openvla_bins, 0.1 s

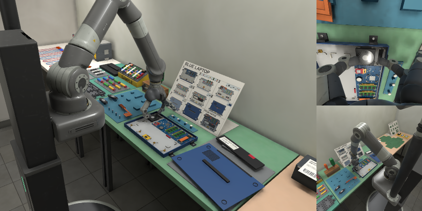R -22 52 1403, -4 88 48, 77 -28 58, 51, tips 0 -38 160, 30 125 157, 0 36 163, -30 125 157. Base. Camera 737, 5 -88 -47

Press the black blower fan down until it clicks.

133 126 132 130 129 126 85 128 128 128 128 128 128 128 128 128 128 128 128 128 128 128
